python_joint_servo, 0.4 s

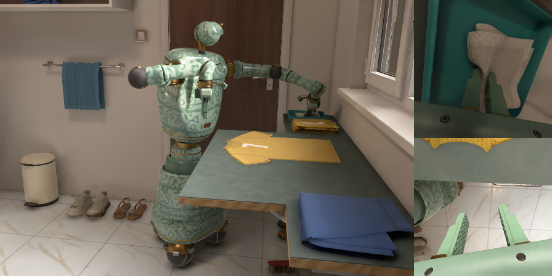R joints 109 73 -85 132 140 -120 55, 387 -302 951, -1 0 -100, 71 -70 -1, 44. L joints 100 56 -104 65 121 -128 -93, 496 556 839, -40 41 -82, -41 72 56, 9. Torso joints 227. Base. Camera 1458 -1606 1289, -61 75 -26, 78 63 1
right.servo_j([1.910, 1.282, -1.482, 2.304, 2.445, -2.092, 0.957])
right.gripper.move(0.044)
left.servo_j([1.747, 0.974, -1.819, 1.134, 2.107, -2.234, -1.622])
left.gripper.move(0.009)
torso.move(0.227)
base.move(0.000, 0.000, 0.000)

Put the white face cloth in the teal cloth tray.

left.servo_j([1.734, 0.962, -1.811, 1.119, 2.106, -2.215, -1.637])
left.gripper.move(0.006)
